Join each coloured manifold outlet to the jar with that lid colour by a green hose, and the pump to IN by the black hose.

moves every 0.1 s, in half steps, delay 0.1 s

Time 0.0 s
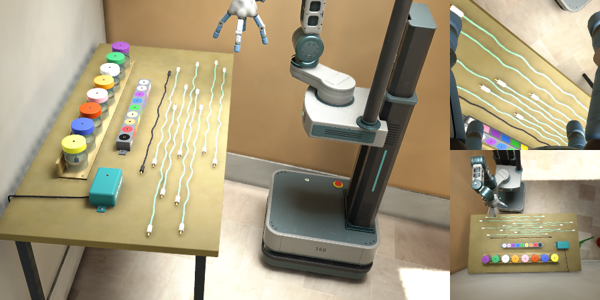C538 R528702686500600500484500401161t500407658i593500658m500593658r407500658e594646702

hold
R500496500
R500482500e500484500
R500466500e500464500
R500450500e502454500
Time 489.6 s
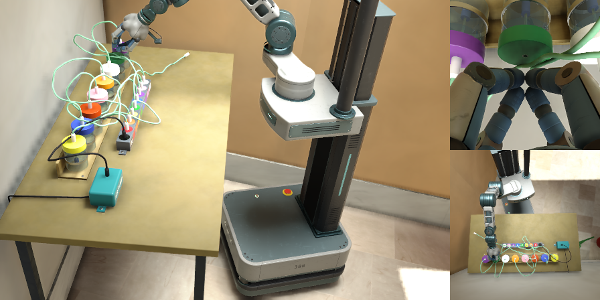C538 R411723700435575512436454439009t500486658i514500657m500514658r486500657e518642685

R542466521510492499500t500489500i511500500m500511500r489500500
R571454535520486498500
R590458543532480493500
R598470546541474485500
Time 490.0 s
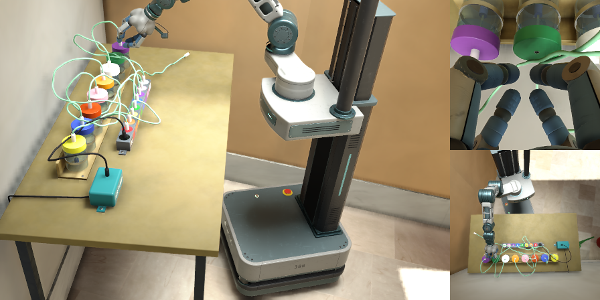C538 R419718704435574514439459432026t500477658i522500657m500522658r478500657e526637686

R600484546546472476500
R590500543546472468500
R580510542545476462500
R567516541541478457500
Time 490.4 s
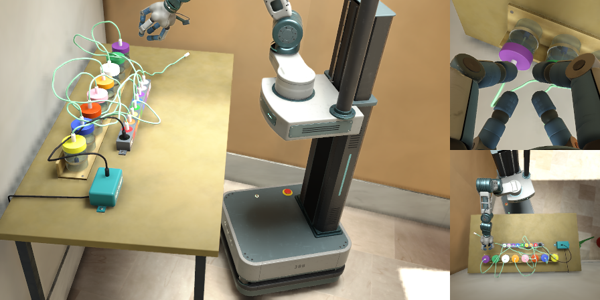C538 R440714713442577525451491413031t500475658i525500657m500525658r475500657e541631686

R559520537538480453500
R553526538536482449500e471510488
R545530537534484447500e455522488
R539532539530486445500e437524487
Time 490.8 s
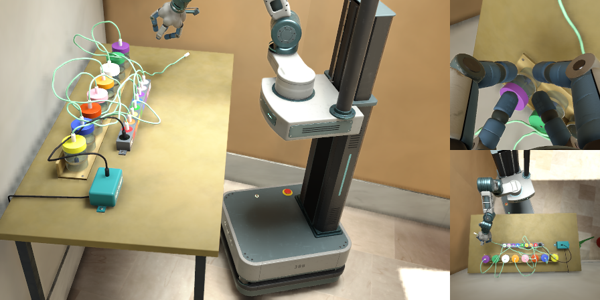C538 R453718721463584540468529410031t500475658i525500657m500525658r475500657e539630684

R533534540528488444500
R527536540526488442500
R523538542523490440500
R518542545521492440500
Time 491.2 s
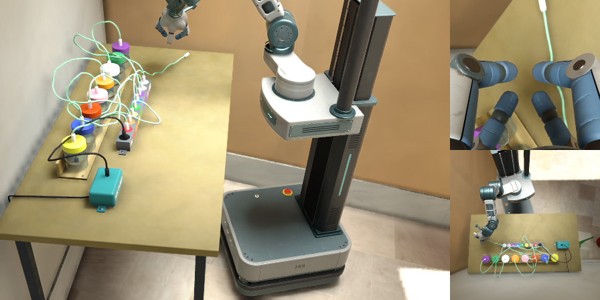C538 R461724730491584554494554416031t500475658i525500657m500525658r475500657e525636682

R512548547521494438500
R510556547519496438500
R509560543517498440500
R509560535512498451500
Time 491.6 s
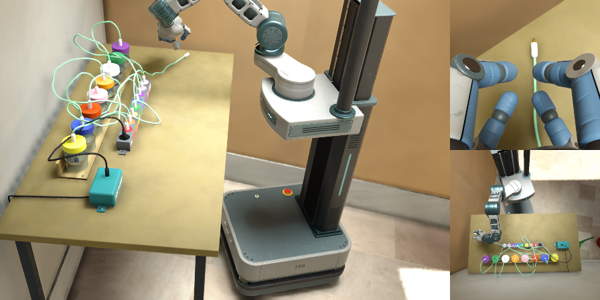C538 R466733740523573565523560424031t500475658i525500657m500525658r475500657e501650679

R510554525509498465500
R509534515507500481500
hold
hold
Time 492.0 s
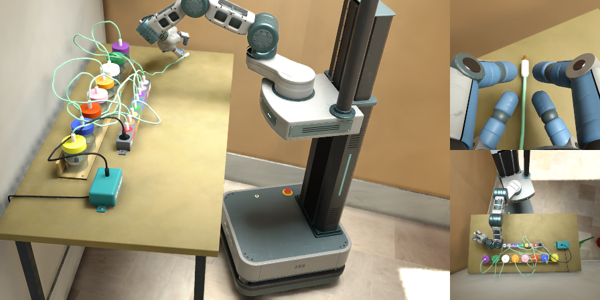C538 R468743746540561569539556427031t500475658i525500657m500525658r475500657e486667678

hold
hold
R510512519
R521524538
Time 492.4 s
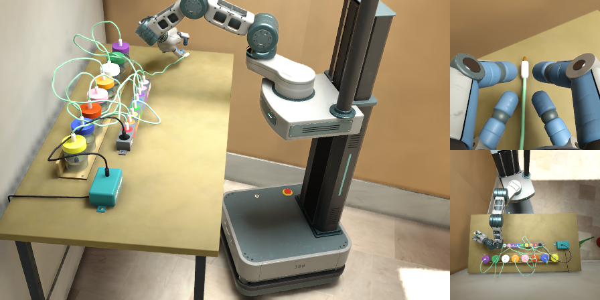C538 R468744746540560569539557428031t500475658i525500657m500525658r475500657e485667678

R530536552
R528542550
R521540536
R512536521
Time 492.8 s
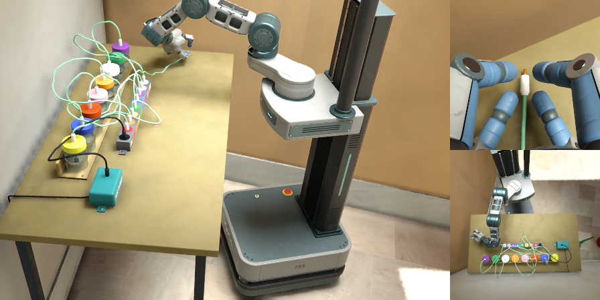C538 R473750755540560569539557428031t500475658i525500657m500525658r475500657e487670685

R503526510500498500500
R502516504
R500508500
hold
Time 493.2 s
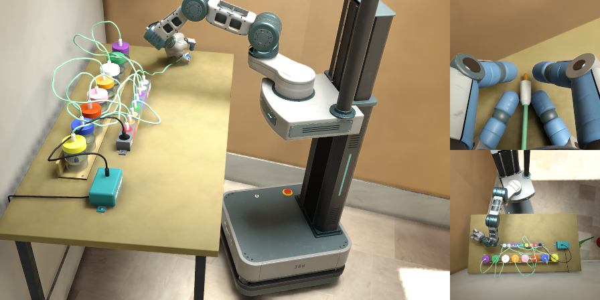C538 R475755758540560569540557428029t500475658i525500657m500523657r477500657e487673687

Rm500503501
R500506500r497500502
Rm500504502
R500508500t500506499i489500500m500492501r508500501
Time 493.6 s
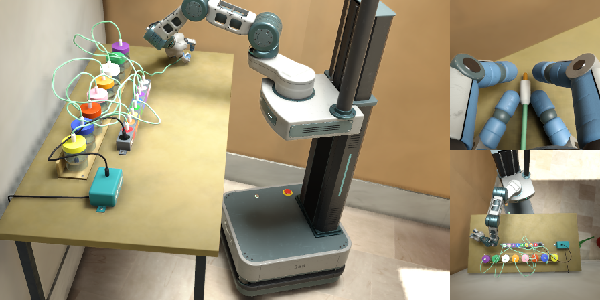C538 R475756758540560569540557428028t500475658i525500657m500522656r478500656e487673687

R500510500r508500501
R500510502t500506500i495500500m500503501r498500501
Rt500504500i496500500
R502506502t500505500
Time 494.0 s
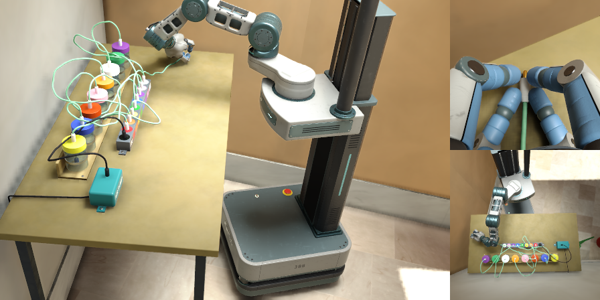C538 R475756758540560570540557428018t500481657i516500658m500518658r482500658e487674687

R502502502t500501499i497500498m500497499r503500499
R502490502t500503498i494500496m500492498r508500498
R500476500t500503497i492500495m500490496r510500496
R496456496500502500500t500503498m500490496r510500496
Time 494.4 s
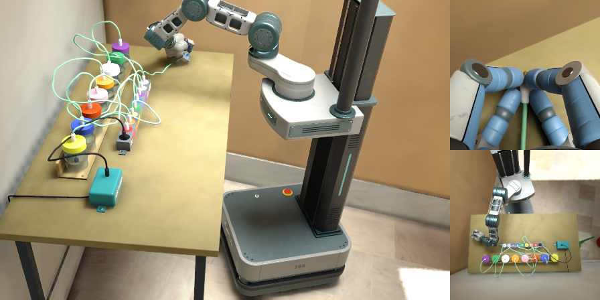C538 R475755758540560569540557428015t500485656i512500656m500519657r481500657e487673687

R491436491i496500498r510500496
R491442491t500498501i502500501m500496498r505500498
R494468494
R498492498m500496499
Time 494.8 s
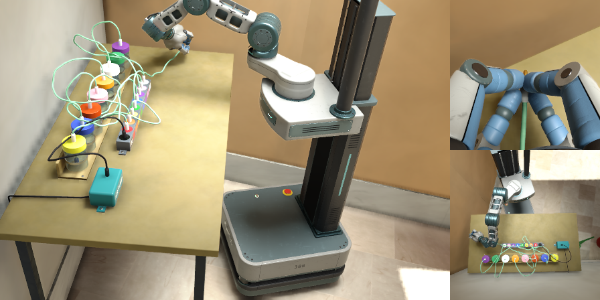C538 R474745757540560569539557428013t500486655i509500654m500518657r482500657e488666685

Rt500502499i497500498m500491496r509500496
Rt500503499i495500498m500490496r510500496
hold
Ri497500499
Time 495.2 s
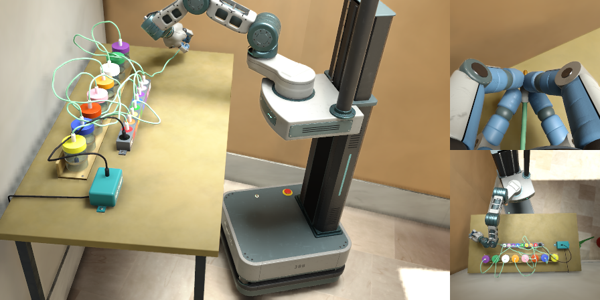C538 R473744757541560569539557428013t500486655i509500654m500518657r482500657e488666685

Rt500498501i502500501m500496498r504500498
hold
Ri502500501
Rt500503499i497500499m500491496r510500496
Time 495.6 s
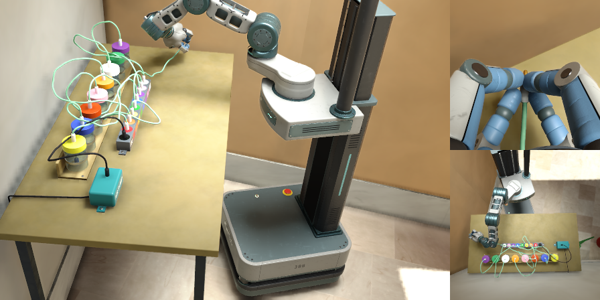C538 R473744757541560569539557428015t500485656i510500655m500518657r481500658e488666685

Rt500503498i496500498m500490496r510500495
Ri496500498
Rt500499500i501500500m500495498r505500497
Ri502500501m500496498r505500498
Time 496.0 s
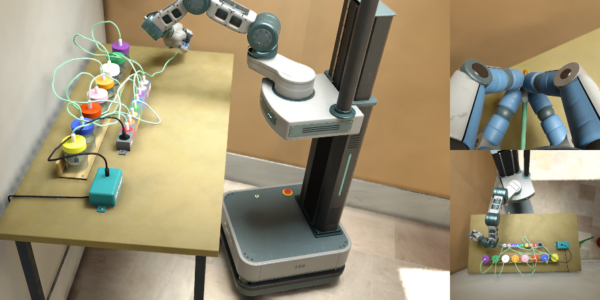C538 R473744757541560569539557428013t500486655i509500654m500518657r482500657e488666685

Rt500499501r505500498
Rt500501500i499500500m500493497r508500497
Rt500503499i496500498m500490496r511500496
Rr510500495
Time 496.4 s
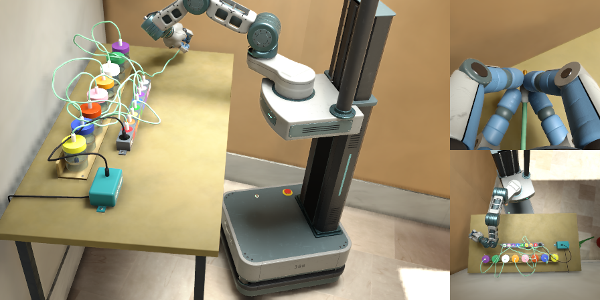C538 R473744757541560569539557428014t500485656i510500655m500518657r482500657e488666685

R499498490r510500495
R498496474t500499501i502500501m500496498r505500498
R495492456
R492490444500500502500
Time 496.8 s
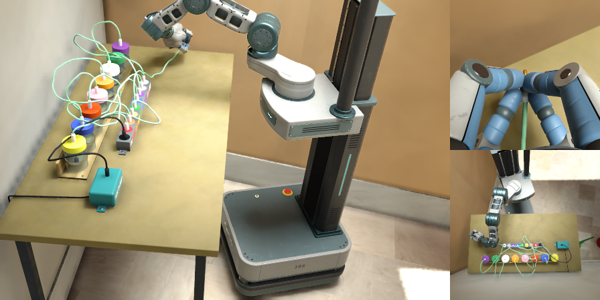C538 R473744755541560569539557428013t500486656i509500654m500518657r482500657e488665684

R489488443497500510500t500501499i498500499m500492496r508500496
R492488446494500521500t500503498i495500498m500490495r510500495
R494486454494500529500e549446490
R495488460492502531500i498500499m500491496r509500496e556450498
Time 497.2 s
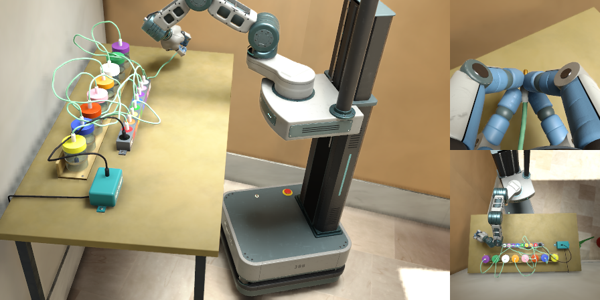C538 R471741743536564568536558427013t500486656i509500655m500518657r482500657e491658678

R493488464490502529500t500499501i503500501m500496499r504500498
R493488466490502529500
R493488466492502529500m500495498r505500498
R493488468490504529500t500502499i498500499m500492497r508500497
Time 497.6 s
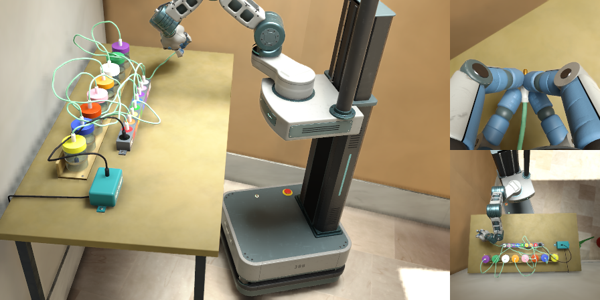C538 R469739735521573565522561424014t500485656i510500655m500518658r482500658e502648677

R492488471490504529500t500504498i494500497m500490495r510500495
R492488473490504529500r507500497
R492486473490504527500t500497501i504500502m500503501r496500502
R490486475488504527500t500499501i501500501m500499500r499500501
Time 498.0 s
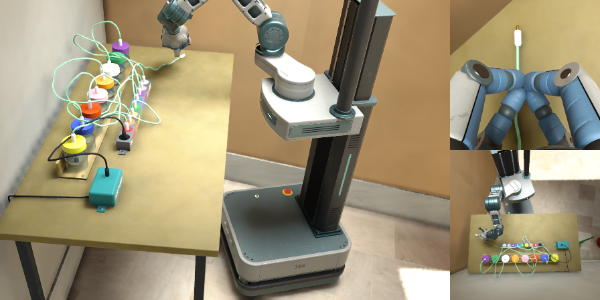C538 R467737729507580560507560420007t500487656i509500655m500513655r489500654e512640677

R490486477488504527500m500499500
R490486477488504529500t500503499i496500498m500495498r503500498
R488486475488504527500t500505498i494500497m500493497r506500497
R488486477488506527500t500498501i503500502m500503502r497500502
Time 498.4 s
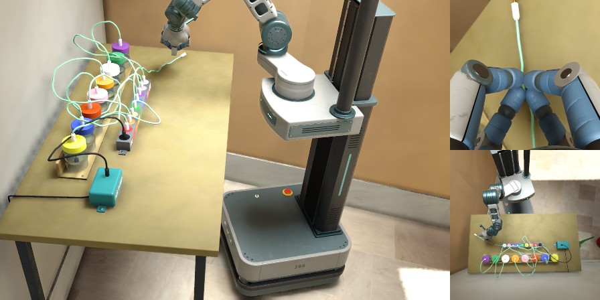C538 R464734724492584554493553416008t500486656i511500656m500513656r488500655e522635678

R486486477488506527500t500501500i499500500m500499500r500500501
R486484479488506527500
R482484479486506525500t500499500i501500500m500501500r498500500
R482486481486506525500t500502499i497500498m500496498r503500498
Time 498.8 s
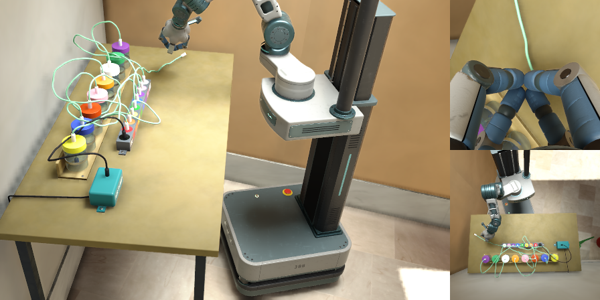C538 R461731718477585548480544412008t500486657i511500656m500513656r488500656e529631679

R480484481486508525500t500505497i493500496m500492496r507500496
R478484482484508525500t500505498r507500497
R476486482484508523500t500501500i499500500m500498499r501500500
R475486486484508523500m500499500r500500501
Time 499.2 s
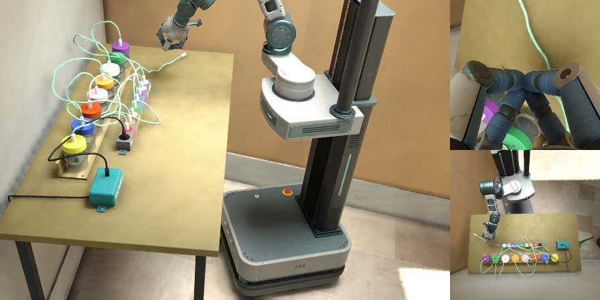C538 R457728714464584541468530410005t500488656i510500655m500512656r489500655e535629681

R471486486484508523500
R469486488482508524500m500498499
R467486491482510522500t500499501i502500501m500501501r498500501
R465486493480510522500t500501499i498500499m500497499r502500499e505508514
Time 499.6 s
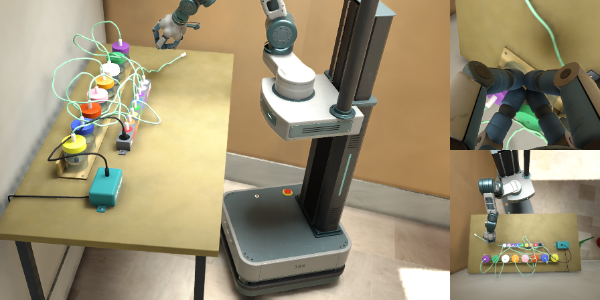C538 R450725711453581533459513410007t500487656i511500656m500513656r488500656e538629682

R461488493479510520500t500500501i503500501m500500501r498500501
R461490495479510518500
R455490493479512518500i502500501
R453492494477512516500
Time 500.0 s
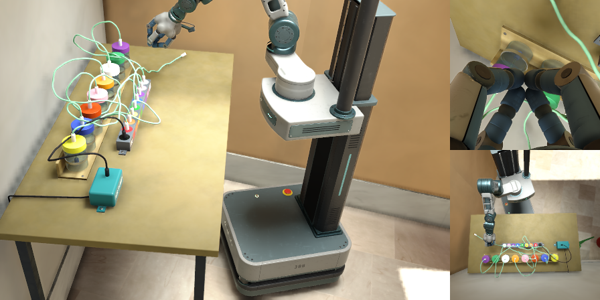C538 R443722710444578526452494413009t500486658i513500657m500514657r487500657e537630684

R451490494477512514500
R447490494477514514500
R443490488477514512500
R441490485477514508500
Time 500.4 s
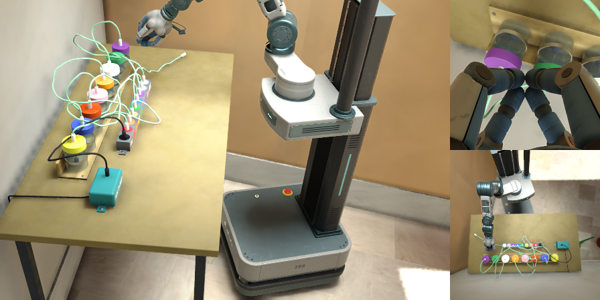C538 R432720708438576519445475420008t500486658i514500657m500513658r486500657e533632686

R436490479476516506500
R433490469476516504500
R441500467480512502500
R451510468486510501500
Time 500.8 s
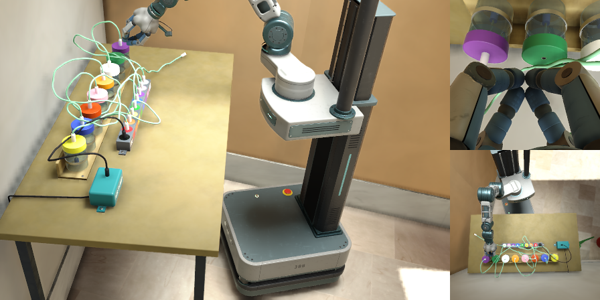C538 R419718704436576514438460433008t500486658i514500657m500513658r486500657e524635686

R468522480492506501500
R485530491
R498524500
hold
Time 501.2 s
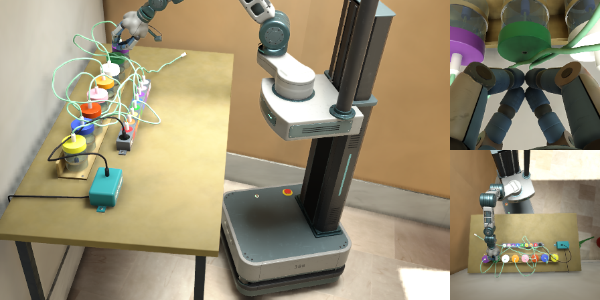C538 R411722700437577511435455438008t500486658i514500657m500513658r486500657e516639684

hold
hold
hold
hold
R519484509502498500500t500498500i502500500m500502500r498500501
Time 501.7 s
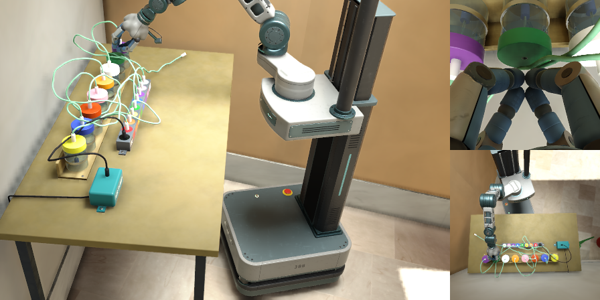C538 R412724700436576511435455438008t500486658i514500657m500513658r486500657e516639684

R540466521508494501500t500489500i511500500m500511500r489500501
R569454537520486500500r489500500e573470514
R588454543530478496500
R598468546539474487500
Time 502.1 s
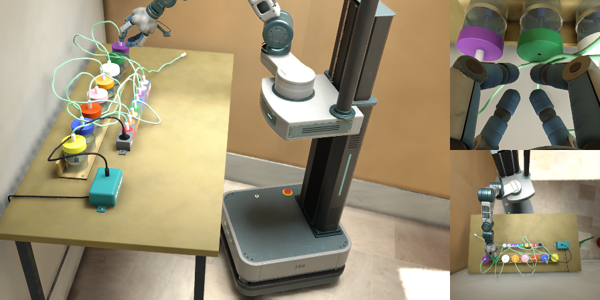C538 R422717705435575514440462430027t500477658i522500657m500522658r477500658e524635686

R598484546544472478500
R588500543546472470500
R578508542543476462500
R565516539539478457500
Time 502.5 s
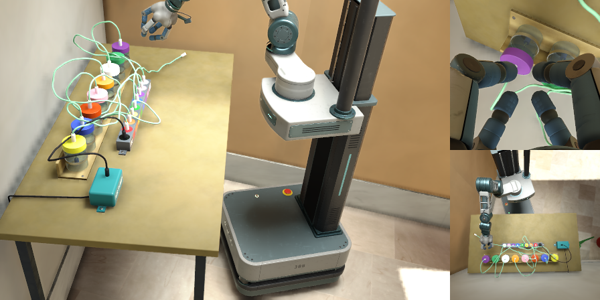C538 R441714714444579526452495412030t500475658i524500657m500524658r475500657e539629686

R555522538536480453500
R547526540534484449500
R539528539532486447500
R531532538530486443500
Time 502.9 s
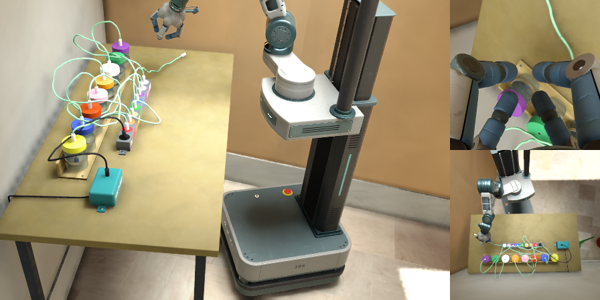C538 R453719723467586540469530410030t500475658i525500657m500524658r475500657e537629684

R527536540527488442500
R519538541524490442500
R513540543521492440500
R508542546521492440500
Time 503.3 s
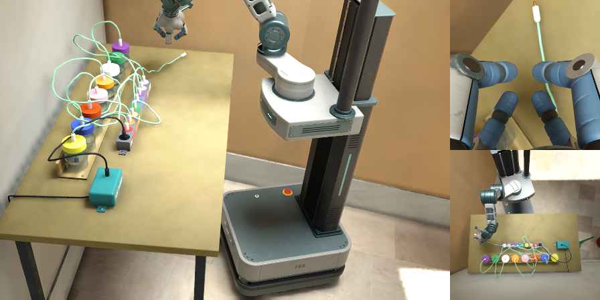C538 R460726732498585553495553415030t500475658i525500657m500524658r475500657e521635681

R501548544521494438500
R501554542519496438500
R501560540515498441500
R507560534512498451500
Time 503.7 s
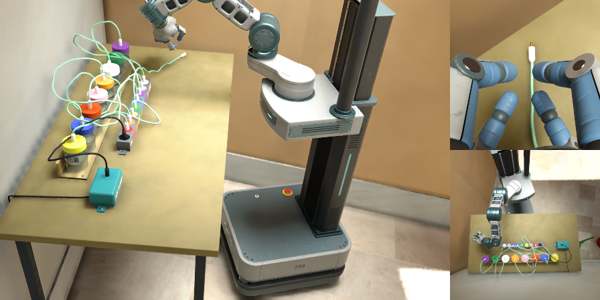C538 R462735741530572563523559422030t500475658i525500657m500524658r475500657e495652678

R510554523511500465500
R509534511507500481500
hold
hold
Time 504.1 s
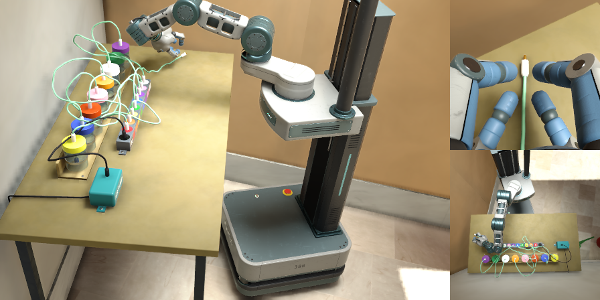C538 R464744746544561566535556425030t500475658i525500657m500524658r475500657e480673676

R500500500502500500500
hold
hold
R512510519e501490508
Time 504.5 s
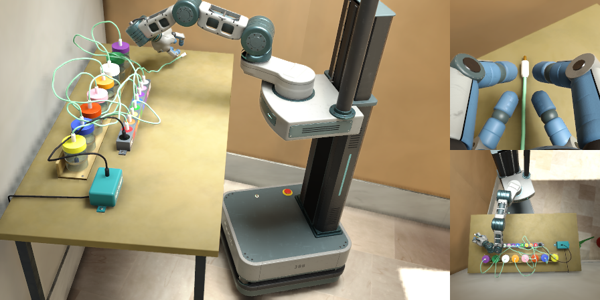C538 R464744746544560567536557426030t500475658i525500657m500524658r475500657e479674676

R523524538
R530536550
R530542550
R525540538
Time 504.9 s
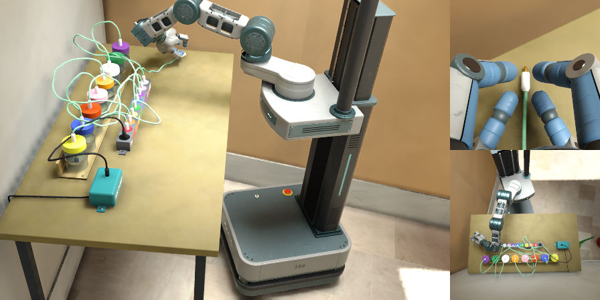C538 R468749754544560567536557426030t500475658i525500657m500524658r475500657e480673680

R514534521
R505526508
R500518502
hold
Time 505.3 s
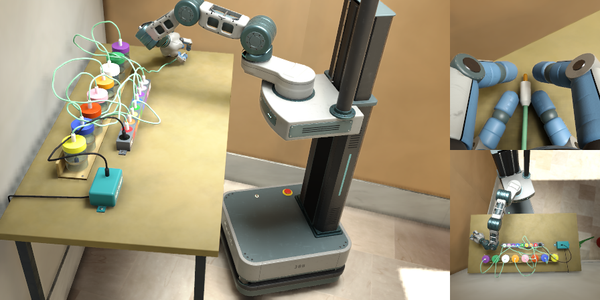C538 R471755758544560567535557426029t500475658i525500657m500523657r477500657e481677684

Rm500503501
Rr497500502
R500506500m500505502r496500502
hold
